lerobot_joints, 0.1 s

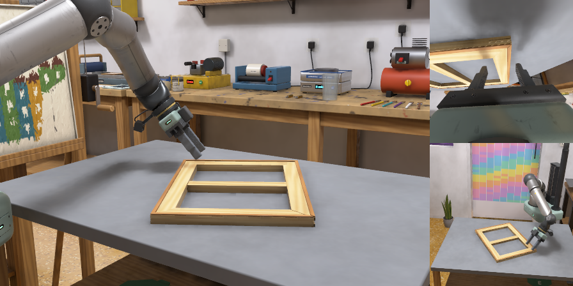R joints -39 59 44 79 -85 66 110, 436 563 51, 60 1 -80, -2 100 0, 62. Torso joints 503. Camera 630 -633 340, -12 97 -22, 99 12 -2
{"j1.pos": -39.3, "j2.pos": 58.7, "j3.pos": 44.0, "j4.pos": 79.4, "j5.pos": -84.8, "j6.pos": 66.4, "j7.pos": 110.1, "grip.pos": 56, "t1.pos": 502.8}

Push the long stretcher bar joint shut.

{"j1.pos": -38.1, "j2.pos": 54.3, "j3.pos": 45.5, "j4.pos": 83.6, "j5.pos": -82.4, "j6.pos": 67.3, "j7.pos": 110.5, "grip.pos": 92, "t1.pos": 502.7}
